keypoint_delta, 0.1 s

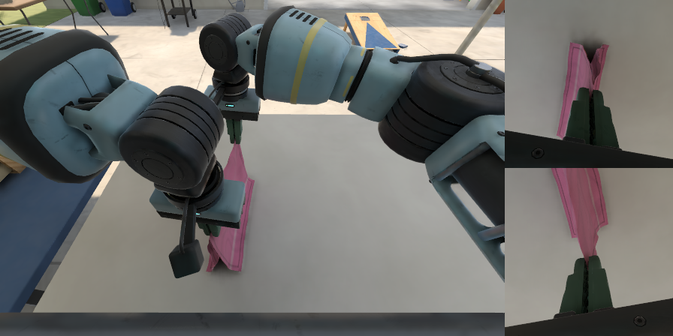R -41 328 371, 0 100 2, -99 -1 14, 2. L -69 330 142, -1 100 2, -99 -1 15, 2. Base. Head 0 50. Camera 531, 0 77 64, 100 0 0

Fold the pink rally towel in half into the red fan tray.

R524482499495500504505500507 L500481504503500509493500506
